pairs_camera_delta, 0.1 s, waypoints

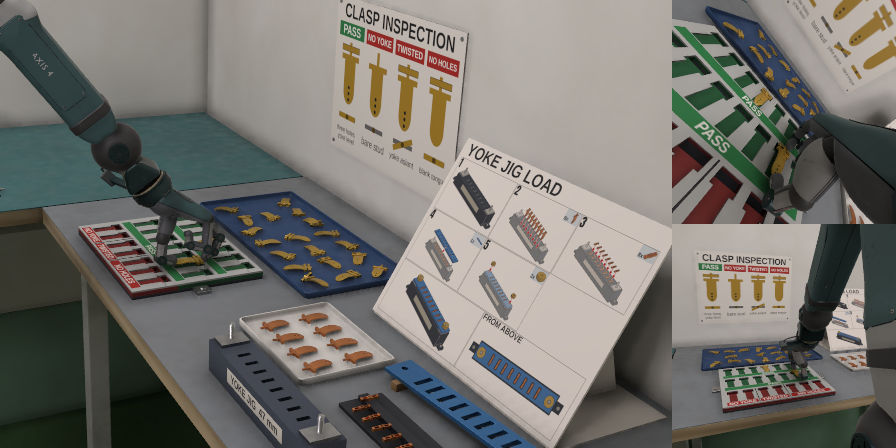R -238 67 1643, 1 97 24, 88 -12 46, 25, tips 17 19 107, 17 74 108, 6 45 64. Base. Camera 672, 6 -93 -35

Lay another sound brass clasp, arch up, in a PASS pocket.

position x=+1 y=+2 z=+1 rotation rx=+0.4 ry=+0.1 rz=+0.2 grip=-15 thumb thumb_x=-1 thumb_y=+2 thumb_z=+0 index index_x=+1 index_y=-4 index_z=-2 middle middle_x=+0 middle_y=-1 middle_z=+1 | base forward=+0 left=+0 turn_left=+0.0
